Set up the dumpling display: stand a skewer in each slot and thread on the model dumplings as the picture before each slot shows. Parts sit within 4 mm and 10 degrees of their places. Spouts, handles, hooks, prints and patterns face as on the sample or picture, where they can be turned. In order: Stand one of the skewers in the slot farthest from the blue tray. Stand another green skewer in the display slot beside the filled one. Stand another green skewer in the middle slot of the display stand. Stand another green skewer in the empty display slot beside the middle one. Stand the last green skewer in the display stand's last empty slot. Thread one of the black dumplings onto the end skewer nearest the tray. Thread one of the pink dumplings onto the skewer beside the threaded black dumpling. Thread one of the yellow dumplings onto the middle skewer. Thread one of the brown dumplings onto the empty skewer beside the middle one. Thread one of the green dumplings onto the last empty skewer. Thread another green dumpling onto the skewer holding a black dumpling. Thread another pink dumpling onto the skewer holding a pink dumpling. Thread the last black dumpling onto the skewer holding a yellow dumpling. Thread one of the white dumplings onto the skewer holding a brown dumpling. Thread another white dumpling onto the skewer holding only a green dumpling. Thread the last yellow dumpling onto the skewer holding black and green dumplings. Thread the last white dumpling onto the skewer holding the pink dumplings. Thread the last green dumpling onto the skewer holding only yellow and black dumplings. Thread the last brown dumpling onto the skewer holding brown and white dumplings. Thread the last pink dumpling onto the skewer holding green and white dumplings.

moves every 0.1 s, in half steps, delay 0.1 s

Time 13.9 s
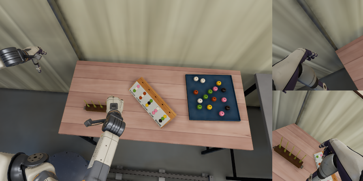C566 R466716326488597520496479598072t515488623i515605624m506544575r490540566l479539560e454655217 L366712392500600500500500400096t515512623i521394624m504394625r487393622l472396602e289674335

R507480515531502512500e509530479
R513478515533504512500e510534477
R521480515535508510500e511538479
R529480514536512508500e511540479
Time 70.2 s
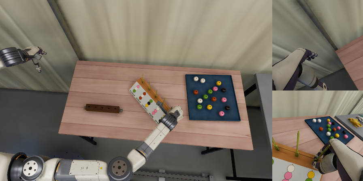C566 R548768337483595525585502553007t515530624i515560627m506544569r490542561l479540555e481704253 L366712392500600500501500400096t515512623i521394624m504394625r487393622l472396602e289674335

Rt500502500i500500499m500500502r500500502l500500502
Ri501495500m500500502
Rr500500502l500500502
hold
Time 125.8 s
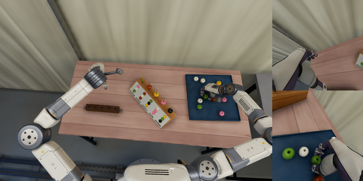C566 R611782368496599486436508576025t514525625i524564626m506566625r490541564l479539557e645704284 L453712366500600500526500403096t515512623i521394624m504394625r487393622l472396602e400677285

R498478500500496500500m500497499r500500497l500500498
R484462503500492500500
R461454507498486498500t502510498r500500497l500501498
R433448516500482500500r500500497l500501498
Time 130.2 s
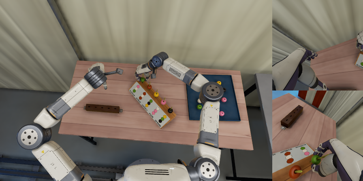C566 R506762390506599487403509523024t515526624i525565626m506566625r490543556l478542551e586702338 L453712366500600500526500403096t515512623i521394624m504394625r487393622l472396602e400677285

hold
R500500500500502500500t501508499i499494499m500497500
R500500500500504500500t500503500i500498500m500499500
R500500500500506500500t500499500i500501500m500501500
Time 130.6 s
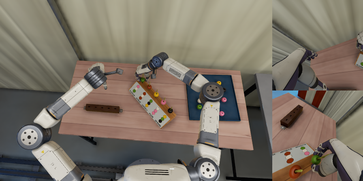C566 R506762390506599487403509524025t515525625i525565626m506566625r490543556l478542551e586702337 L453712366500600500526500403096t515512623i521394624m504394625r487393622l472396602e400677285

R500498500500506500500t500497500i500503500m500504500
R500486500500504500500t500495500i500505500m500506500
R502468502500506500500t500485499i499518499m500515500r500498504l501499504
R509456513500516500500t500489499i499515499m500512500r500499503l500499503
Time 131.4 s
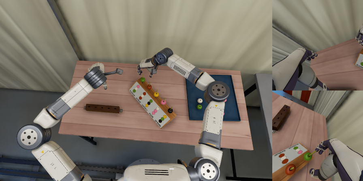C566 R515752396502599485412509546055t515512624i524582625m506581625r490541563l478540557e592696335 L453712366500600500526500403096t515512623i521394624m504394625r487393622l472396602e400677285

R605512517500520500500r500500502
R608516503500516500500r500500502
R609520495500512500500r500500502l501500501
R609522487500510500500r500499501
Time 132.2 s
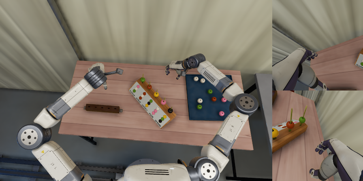C566 R560760394499599485422509562055t515512624i524582625m506581625r490540566l479539559e622700319 L453712366500600500526500403096t515512623i521394624m504394625r487393622l472396602e400677285

R604524473500506500500
R606524473t500501501
R604522473498504500500e543506451
R602522471498506500500e537504452
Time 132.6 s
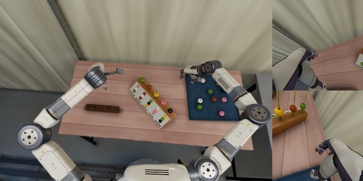C566 R582765388499599485424509564054t514512624i524582625m506581625r490540566l479539559e632702307 L453712366500600500526500403096t515512623i521394624m504394625r487393622l472396602e400677285

R604522471500506500500e538502448
R604524469500504500500
R604522469500504500500
R598520471
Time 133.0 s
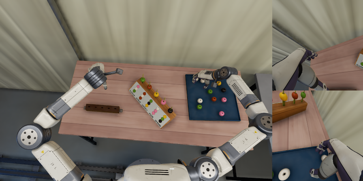C566 R604770382498599485426508567054t515513625i524582625m506581625r490540566l479539559e639703297 L453712366500600500526500403096t515512623i521394624m504394625r487393622l472396602e400677285

R590518474500504498500
R568514478
R545510487
R522506493
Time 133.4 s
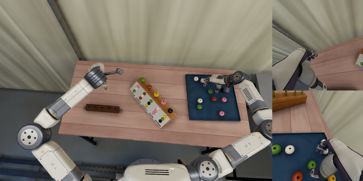C566 R619773377498599486428509568054t515513625i524582625m506581625r490540566l479539559e642704291 L453712366500600500526500403096t515512623i521394624m504394625r487393622l472396602e400677285

hold
hold
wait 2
R500510500t500504500i500495500m500495500
R500522502
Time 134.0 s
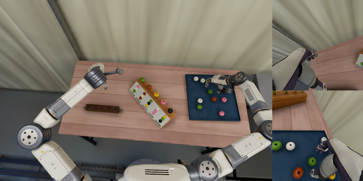C566 R620773377498599485428509568054t515513625i524582625m506581625r490540566l479539559e642704291 L453712366500600500526500403096t515512623i521394624m504394625r487393622l472396602e400677285

R500534502t500504500i500495500m500495500
R500538502t500504500i500495500m500495500
R500534500t500505500i500495500m500495500
R500526500i500495500m500495500
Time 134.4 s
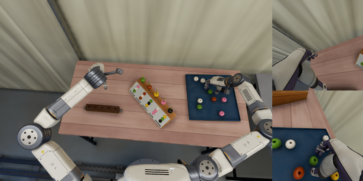C566 R620780377498599485428509568042t515518625i524575625m506574625r490540566l479539559e641705293 L453712366500600500526500403096t515512623i521394624m504394625r487393622l472396602e400677285

Rt500505500i500495500m500495500
R498504500t500505500i500495500m500495500
Rt500506500i500495500m500495500
Rt500506500i500495500m500495500
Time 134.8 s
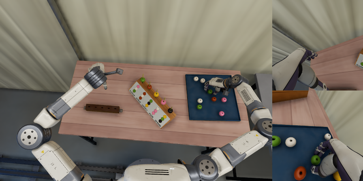C566 R619782377498599485428509568030t515523625i524569625m506568625r490540566l479539559e641706294 L453712366500600500526500403096t515512623i521394624m504394625r487393622l472396602e400677285

Rt500506500i500495500m500495500
R500490500t500501499i499500500m500495500
R500476498500498500500t501506498i499498499m500498499
R486460493500492502500t501511497i499497499m500497498r500500497l500500498
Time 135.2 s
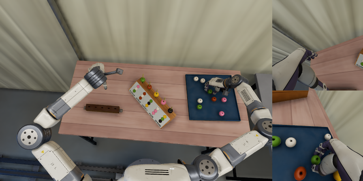C566 R620781377499599485428509568026t515525625i524566626m506564626r490540566l479539559e641705293 L453712366500600500526500403096t515512623i521394624m504394625r487393622l472396602e400677285

R465448482500486500500t501511498m500498498
R442440470500482500500t500508499r500500497l500500497
R427438459500480500500t500506499r500500497
R417440456498482500500r500500497l501500498
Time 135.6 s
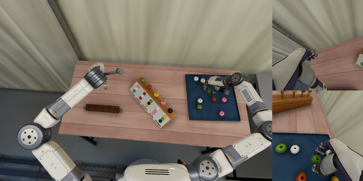C566 R611770373500599486421509560024t515527625i524567626m506566625r490540563l479539557e643703288 L453712366500600500526500403096t515512623i521394624m504394625r487393622l472396602e400677285

R413442454498484500500r500500497l501501498
R411444454500484502500t500508498i500495499m500496499r500501497l500501498
R411446452500484502500l500500498
R413446454498484502500t500509498r500501498l500500498
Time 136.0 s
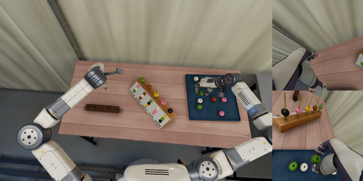C566 R593758363502599486414509550024t515527625i524567626m506565625r490541560l479540554e645702285 L453712366500600500526500403096t515512623i521394624m504394625r487393622l472396602e400677285

R411446452498484500500t501509498m500495498r500501498l500501498
R411446454500484500500r500501498l500501498
R411446454500484500500e491488521
R411448452498484502500e488484527 Le498496498
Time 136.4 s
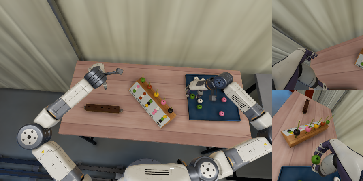C566 R574747353504599486409509540024t515527624i524566626m506565625r490542557l478541552e643701288 L453712366500600500526500403096t515512623i521394624m504394625r487393622l472396602e400677285

R409448452498484502500r499501499l500501499e484484533
R413448454500486500500e479482539
R417450456500484500500e477480543
R432458463500486502500
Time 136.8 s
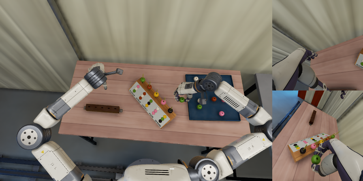C566 R556736344505599486405509530024t515527624i524566626m506565625r490543556l478542551e639697296 L453712366500600500526500403096t515512623i521394624m504394625r487393622l472396602e400677285

R450470473498490502500
R471482486
R488494495500498500500
hold
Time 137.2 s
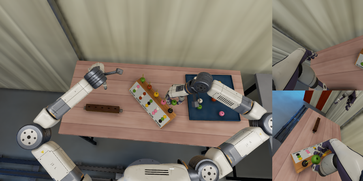C566 R547730339506599486403509524024t515527624i524566626m506565625r490543556l478542551e636695301 L453712366500600500526500403096t515512623i521394624m504394625r487393622l472396602e400677285

hold
R500500500
R500506498
R501516492
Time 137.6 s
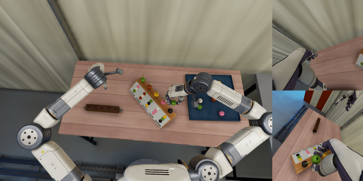C566 R547731338506599486403509523024t515527624i524566626m506565625r490543556l478542551e637695300 L453712366500600500526500403096t515512623i521394624m504394625r487393622l472396602e400677285

R501524490
R501526492
R500526498
R500526500
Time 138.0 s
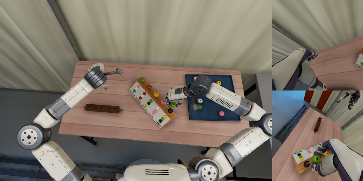C566 R547736337506599486403509523024t515527624i524566626m506565625r490543556l478542551e637697299 L453712366500600500526500403096t515512623i521394624m504394625r487393622l472396602e400677285

R500524500
R500524500
R502532500
R504544502
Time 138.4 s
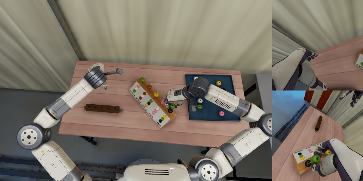C566 R547742337506599486403509523024t515527624i524566626m506565625r490543556l478542551e638698299 L453712366500600500526500403096t515512623i521394624m504394625r487393622l472396602e400677285

R504552504
R504556504
R504550502
R502536502
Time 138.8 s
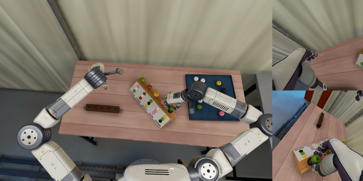C566 R548753338506599486403509523024t515527624i524566626m506565625r490543556l478542551e638701298 L453712366500600500526500403096t515512623i521394624m504394625r487393622l472396602e400677285

R500520500
hold
R500502500
hold
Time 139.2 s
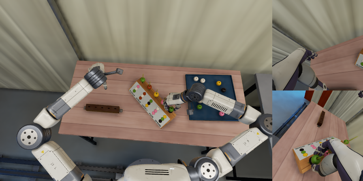C566 R548755338506599486403509523024t515527624i524566626m506565625r490543556l478542551e638701298 L453712366500600500526500403096t515512623i521394624m504394625r487393622l472396602e400677285

hold
R500500500500502500500t501506499i499496499m500497499
R500500500500504500500t500502500i500499500m500499500
R500500500500506500500t500499500i500501500m500501500
R500498500500506500500t500497500i500504500m500504500
